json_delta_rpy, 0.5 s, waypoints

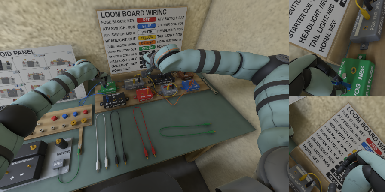R 560 -163 223, 34 3 -94, 93 10 34, 12, tips 14 22 91, 14 57 92, 5 37 62. L 681 54 65, 6 9 -99, -87 50 -1, 0, tips 12 -30 104, 14 -47 105, 6 -38 53. Base. Head -16 43. Camera 121 -24 545, 64 -20 -74, -27 -96 2

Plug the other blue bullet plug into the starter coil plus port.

{"right": {"position": {"x": -37.6, "y": 30.4, "z": -16.0}, "rotation": {"roll": -3.3, "pitch": 4.1, "yaw": 19.8}, "grip": 0.13, "thumb": {"thumb_x": 0.4, "thumb_y": 0.6, "thumb_z": -0.5}, "index": {"index_x": 0.5, "index_y": -0.5, "index_z": -0.5}, "middle": {"middle_x": 0.2, "middle_y": 0.0, "middle_z": 0.5}}, "left": {"position": {"x": 0.1, "y": 0.2, "z": 2.4}, "rotation": {"roll": 0.1, "pitch": -0.1, "yaw": 0.0}, "grip": 0.16, "thumb": {"thumb_x": 0.9, "thumb_y": 10.0, "thumb_z": -0.1}, "index": {"index_x": -1.2, "index_y": -10.7, "index_z": -0.1}, "middle": {"middle_x": 0.0, "middle_y": 1.5, "middle_z": 7.8}}, "head": {"pan": -0.2, "tilt": 0.0}}
